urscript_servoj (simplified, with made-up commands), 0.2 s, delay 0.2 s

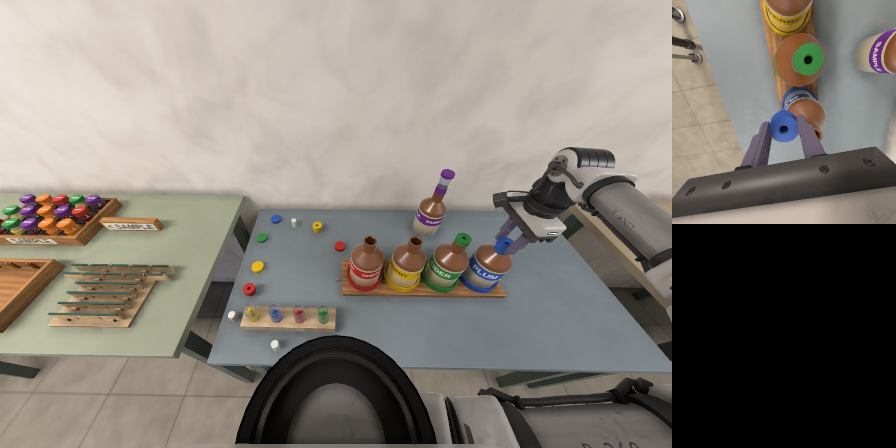R joints 96 104 -93 89 -75 87 -100, 593 -431 1011, 0 1 -100, 100 5 0, 35. Torso joints 673. Base. Head 0 48. Camera 249 0 1463, 67 0 -74, 0 -100 0
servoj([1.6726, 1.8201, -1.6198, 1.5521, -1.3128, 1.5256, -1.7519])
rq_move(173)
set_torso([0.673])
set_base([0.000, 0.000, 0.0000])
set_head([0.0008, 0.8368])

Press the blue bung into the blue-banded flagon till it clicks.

servoj([1.5070, 1.7773, -1.6607, 1.2250, -1.3397, 1.5545, -1.9118])
rq_move(196)
set_base([0.000, 0.000, 0.0002])
set_head([-0.0001, 0.8354])
